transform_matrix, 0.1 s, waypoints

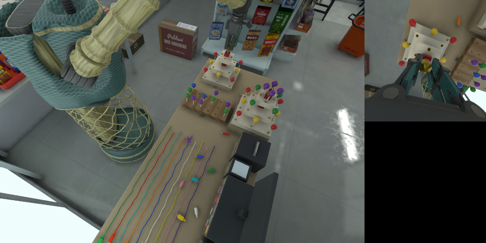R 827 23 1069, 0 0 -100, -47 -88 0, 24. Base. Camera 456 -845 1704, 6 51 -86, 100 -9 2
matrix: 0.884 -0.467 0.001 0.827 -0.467 -0.884 -0.001 0.023 0.002 0.000 -1.000 1.069; gripper: 0.024
base: 0.000 0.000 0.000

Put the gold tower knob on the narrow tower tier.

matrix: 0.879 -0.476 0.005 0.825 -0.476 -0.879 0.002 0.023 0.003 -0.004 -1.000 1.059; gripper: 0.000
base: 0.000 0.000 -0.001
